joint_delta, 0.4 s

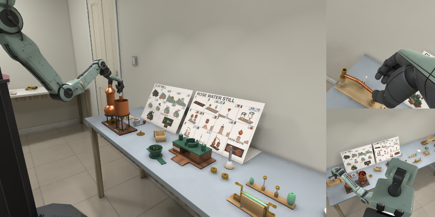R joints -71 28 92 -8 -78 26, 306 653 212, -8 18 -98, 69 72 8, 27, tips 19 34 148, 31 80 150, 8 80 150, -13 48 79. Torso joints 674. Base. Camera 809 -779 486, -9 96 -27, 100 9 -1

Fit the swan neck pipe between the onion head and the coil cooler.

R479529340468636596501t500499500i500500499m500500500r500500500 B500500500
